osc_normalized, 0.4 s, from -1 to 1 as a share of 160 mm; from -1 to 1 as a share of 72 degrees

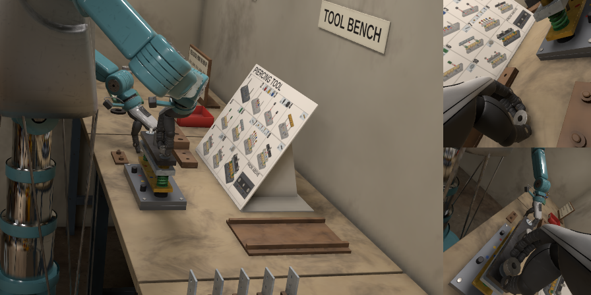R 294 -180 976, 0 0 -100, 17 98 0, 35, tips 15 22 124, 24 72 125, 6 72 125. L 386 185 837, 0 0 -100, -77 64 0, 22, tips 15 -28 124, 24 -65 125, 6 -65 125. Base. Camera -370 -1679 1520, 46 83 -31, 89 -44 12

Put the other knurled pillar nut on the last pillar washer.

[-0.001, 0.001, 0.119, 0.000, 0.000, 0.000, 0.27, 0.000, 0.000, 0.000, 0.000, 0.000, 0.000, 0.000, 0.000, 0.000, 0.005, 0.002, 0.118, 0.000, 0.000, 0.000, 0.84, 0.000, 0.000, 0.000, 0.000, 0.000, 0.000, 0.000, 0.000, 0.000, 0.000, 0.000, 0.000]
